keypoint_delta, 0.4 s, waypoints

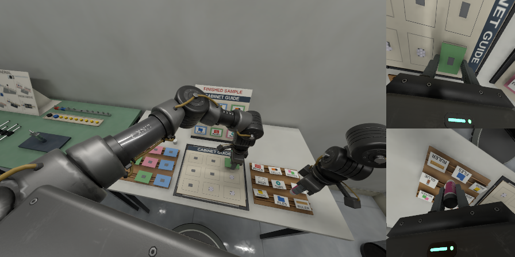R 416 535 176, 0 100 0, -87 0 -49, 25. L 204 614 334, 0 100 0, 18 0 98, 51. Base. Head 16 47. Camera 638, 0 73 68, 100 0 0

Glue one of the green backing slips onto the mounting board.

R500500501478499487521499511 L500510502499500495500500504 B500500500
